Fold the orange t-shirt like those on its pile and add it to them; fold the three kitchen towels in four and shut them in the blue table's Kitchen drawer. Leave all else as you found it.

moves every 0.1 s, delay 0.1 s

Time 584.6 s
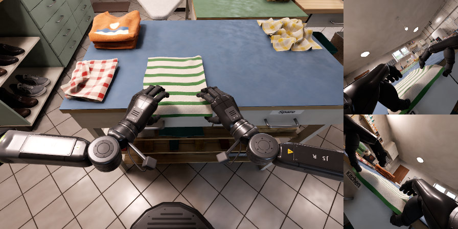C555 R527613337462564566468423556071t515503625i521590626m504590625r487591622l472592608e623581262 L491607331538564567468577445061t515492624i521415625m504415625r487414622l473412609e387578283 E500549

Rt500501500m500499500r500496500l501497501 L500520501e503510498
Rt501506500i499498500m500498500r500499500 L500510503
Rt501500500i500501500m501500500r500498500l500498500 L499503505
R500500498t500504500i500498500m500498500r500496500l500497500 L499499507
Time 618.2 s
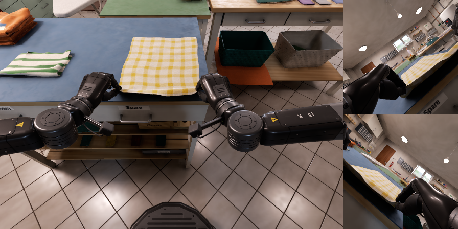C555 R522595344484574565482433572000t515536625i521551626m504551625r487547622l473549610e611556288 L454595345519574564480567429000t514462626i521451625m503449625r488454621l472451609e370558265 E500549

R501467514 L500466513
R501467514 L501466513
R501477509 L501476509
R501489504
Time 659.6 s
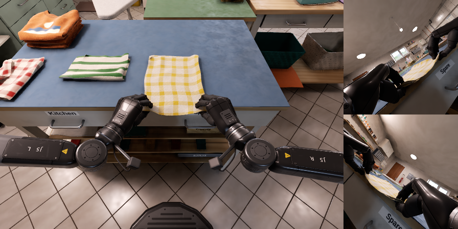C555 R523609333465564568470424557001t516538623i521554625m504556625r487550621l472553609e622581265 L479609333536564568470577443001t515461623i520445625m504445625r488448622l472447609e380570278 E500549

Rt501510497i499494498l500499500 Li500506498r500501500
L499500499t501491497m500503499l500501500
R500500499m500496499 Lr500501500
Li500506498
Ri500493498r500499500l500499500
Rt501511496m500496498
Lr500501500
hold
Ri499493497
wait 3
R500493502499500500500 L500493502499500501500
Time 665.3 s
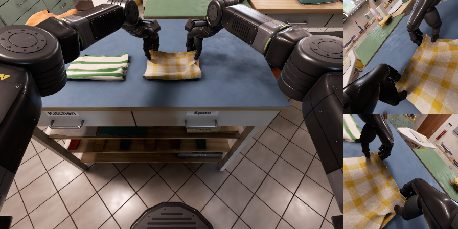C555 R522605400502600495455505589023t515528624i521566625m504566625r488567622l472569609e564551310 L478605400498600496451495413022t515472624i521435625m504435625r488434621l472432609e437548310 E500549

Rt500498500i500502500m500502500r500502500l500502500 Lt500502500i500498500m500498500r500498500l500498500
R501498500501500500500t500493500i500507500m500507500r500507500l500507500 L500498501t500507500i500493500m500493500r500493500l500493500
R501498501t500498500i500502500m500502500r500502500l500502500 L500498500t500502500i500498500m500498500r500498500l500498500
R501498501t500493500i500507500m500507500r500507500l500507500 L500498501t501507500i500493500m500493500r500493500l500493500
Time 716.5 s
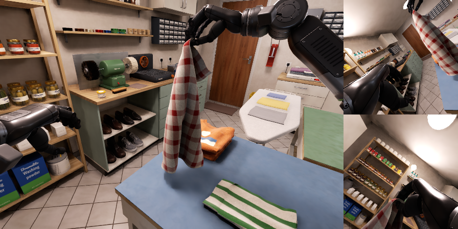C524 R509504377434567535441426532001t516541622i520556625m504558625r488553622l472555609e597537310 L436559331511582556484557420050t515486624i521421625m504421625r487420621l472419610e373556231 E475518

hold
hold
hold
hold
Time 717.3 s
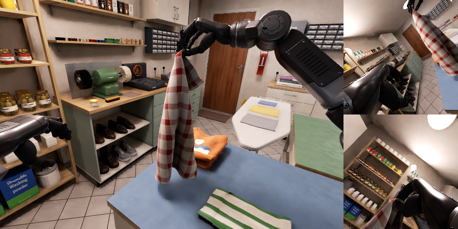C523 R507504377434567534441426531001t516541622i520556625m504558625r488553622l472555609e596537311 L435559331510582556485557419050t515486624i521421625m504421625r487420621l472419610e373557229 E474517

hold
hold
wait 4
E503511
E510536
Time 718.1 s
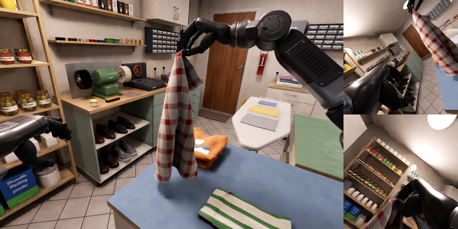C523 R507504377434567534441426531001t516541622i520556625m504558625r488553622l472555609e596537311 L435559331510582556485557419050t515486624i521421625m504421625r487420621l472419610e373557229 E474517

E520568
E528593
E530599
E525582
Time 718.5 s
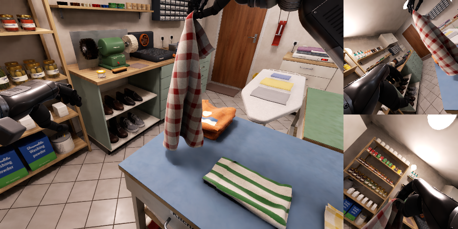C538 R518498377437567539443426536001t516541622i520556625m504558625r488553622l472555609e602531304 L443553337515582555479557421050t515486624i521421625m504421625r487420621l472419610e373550241 E479532

hold
hold
hold
hold
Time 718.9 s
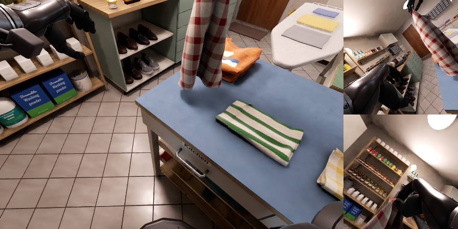C551 R528493378440567544446426539001t516541622i520556625m504558625r488553622l472555609e607526299 L450548343518582554473557423050t515486624i521421625m504421625r487420621l472419610e374546251 E483545

hold
hold
hold
R505505504500495499500
R511512508499490499500
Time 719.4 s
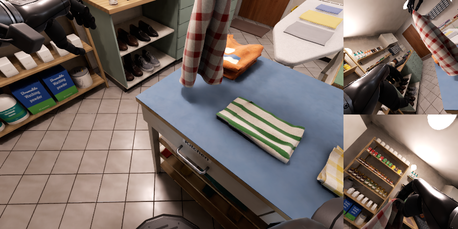C551 R529494378439567543445426538001t516541622i520556625m504558625r488553622l472555609e607527300 L450548343518582554473557423050t515486624i521421625m504421625r487420621l472419610e374545252 E483546

R515518511499486499500
R513519509499485499500
R509521506500485498500
R505522504500486498500
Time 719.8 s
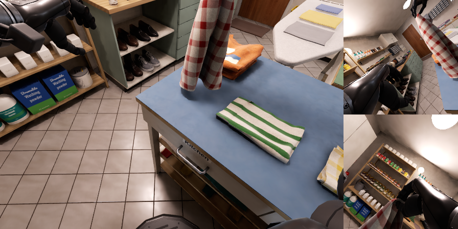C552 R534502382434569529437427528001t516541622i520556625m504558625r488553622l472555609e603531304 L450548343518582554473557423050t515486624i521421625m504421625r487420621l472419610e374545252 E483546

R502525501499489498500
R499527499499492497500
R498530497499494496500
R497532496499495496500
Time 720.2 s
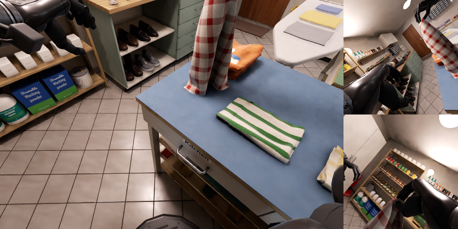C552 R535513382433571521432430520001t516541622i520556625m504558625r488553622l472555609e602535307 L450548343518582554473557423050t515486624i521421625m504421625r487420621l472419610e374545252 E483546

R496535496498495496500
R495536495499495496500
R494536495499495496500
R493535494499495496500e501520502
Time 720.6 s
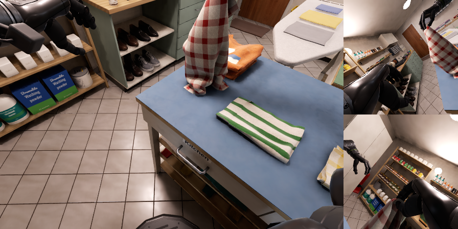C552 R533527381436575515427434517001t516541623i520556625m504558625r488553622l472555609e604541307 L450548343518582554473557423050t515486624i521421625m504421625r487420621l472419610e374545252 E483546

R492534492499496496500e503517500
R490534490499497495500
R488534487499498495500
R485535485499499495500
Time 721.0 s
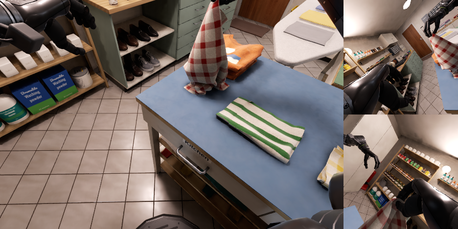C552 R530541377440579511422439514001t516541623i520556625m504558625r488553622l472555609e606547306 L450548343518582554473557423050t515486624i521421625m504421625r487420621l472419610e374545252 E483546

R483535483499499495500
R482533482499499495500
R481532481499499495500
R482531482499499495500e505505495
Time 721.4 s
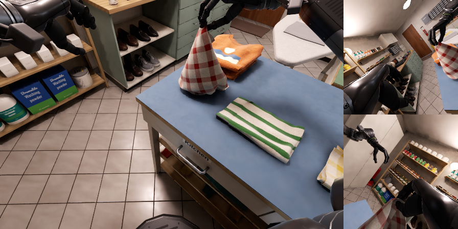C552 R523555371445583509418444514001t516541623i520556625m504558625r488553622l472555609e609552304 L450548343518582554473557423050t515486624i521421625m504421625r487420621l472419610e374545252 E483546

R482530483499499495500e504502496
R483529483499499495500
R483528483500500495500
R484526483500500495500
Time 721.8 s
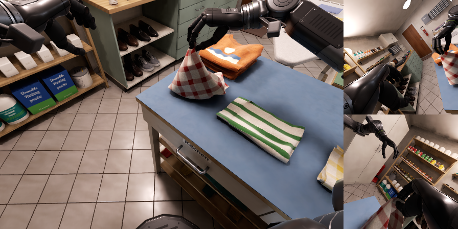C552 R517567365451587508415450514001t516541623i520556625m504558625r488553622l472555609e610553302 L450548343518582554473557423050t515486624i521421625m504421625r487420621l472419610e374545252 E483546

R483526483499500496500
R483525483499500496500
R483524483499500496500
R484521484500500496500
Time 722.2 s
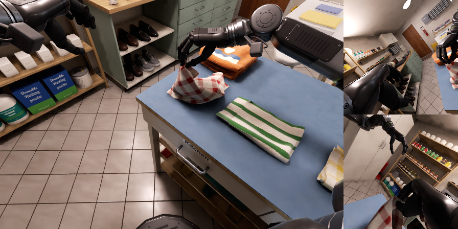C552 R511578359456589507412455515001t516541623i520556625m504558625r488553622l472555609e610554302 L450548343518582554473557423050t515486624i521421625m504421625r487420621l472419610e374545252 E483546

R489514489500500497500
R495505494
hold
hold
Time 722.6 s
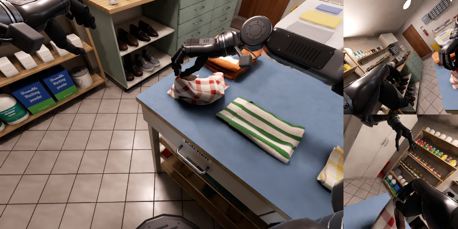C552 R508582356458591507411458515001t516541623i520556625m504558625r488553622l472555609e610555303 L451548343518582554473557423050t515486624i521421625m504421625r487420621l472419610e374545252 E483546

hold
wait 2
R500499500
hold
hold
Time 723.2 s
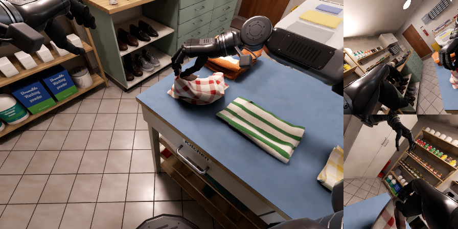C552 R508582356458590507411457515001t516541623i520556625m504558625r488553622l472555609e610555303 L450548343518582554473557423050t515486624i521421625m504421625r487420621l472419610e374545252 E483546

hold
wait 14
R491508492500501498500
R483518485499502497500e496497504
R477525481499503496500
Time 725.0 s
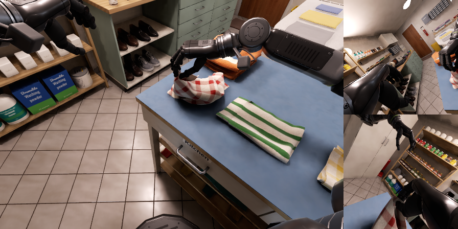C552 R505585354460591507410459516001t516541623i520556625m504558625r488553622l472555609e609555303 L450548343518582554473557423050t515486624i521421625m504421625r487420621l472419610e374545252 E483546

R479524482499504496500
R481523483500504496500
R482524484500503495500
R482526485499504494500
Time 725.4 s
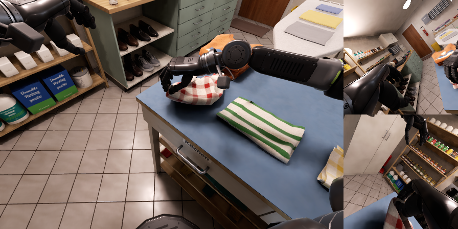C552 R498595348466594508409465521001t516541623i520556625m504558625r488553622l472555609e606554306 L450548343518582554473557423050t515486624i521421625m504421625r487420621l472419610e374545252 E483546

R483527485498505493500
R485525487498505493500
R488519490499505494500t500507498
R494510495499503496500t500504499i500496499m500498499r500501500l500501500e490496507
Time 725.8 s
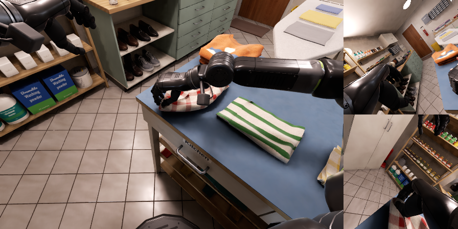C552 R493605343475597507408474528001t516541623i520556625m504558625r488553622l472555609e601553311 L451548343518582554473557423050t515486624i521421625m504421625r487420621l472419610e374545252 E483546

R498503497t499497501i500502500m500501500r500506500l500506500
Rt499492501i501505500m500504500r500508500l500507500
Rt499491501i501506500r500507500l500507500
Ri500504501r500504500l500505500
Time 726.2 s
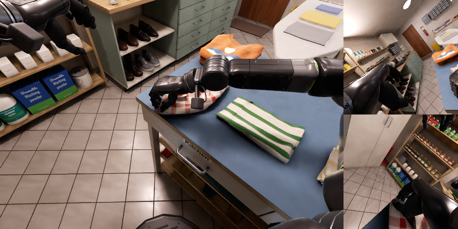C552 R492606343476597507407475529011t515534624i521560625m504561625r487560622l472561609e600552311 L451548343518582554473557423050t515486624i521421625m504421625r487420621l472419610e374545252 E483546

Rt500496501i500503501m500503501r500504500l500505500
Rt500496500i500504500m500504500r500505500l500505500
Rt500497500i500503500
Rr500502500
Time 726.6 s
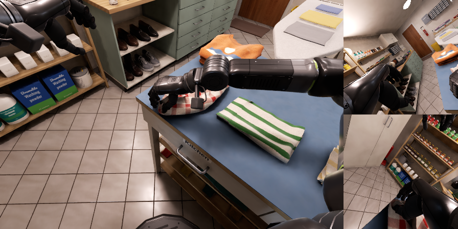C552 R492606343476597507407475529021t515529624i521565625m504565625r487566622l472567609e600552311 L451548343518582554473557423050t515486624i521421625m504421625r487420621l472419610e374545252 E483546

Rt500497500i500503500m500502500r500502500l500502500
Rt500496500i500504500m500504500r500504500l500504500
Rr500503500
hold
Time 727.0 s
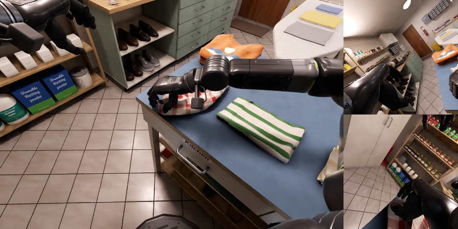C552 R492606343476597507407475529028t515526624i521568625m504569625r487569622l472571609e600552311 L450548343518582554473557423050t515486624i521421625m504421625r487420621l472419610e374545252 E483546

R500498499t500497500i500503500m500503500r500503500l500503500
Rt500496500i500504500m500504500r500504500l500504500
hold
hold
Rt500497500i500502500m500502500r500503500l500502500
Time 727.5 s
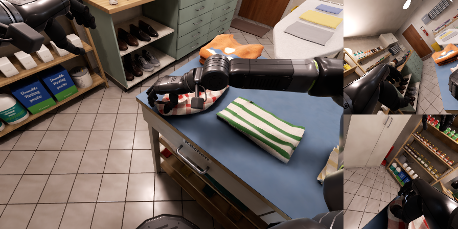C552 R492606343476597507407475529036t515522624i521573625m504573625r487573622l472575609e600552311 L451548343518582554473557423050t515486624i521421625m504421625r487420621l472419610e374545252 E483546

Rt500496500i500504500m500503500r500504500l500504500
R500498499i500503500
hold
R500498499500501500500
R501496498501504501500
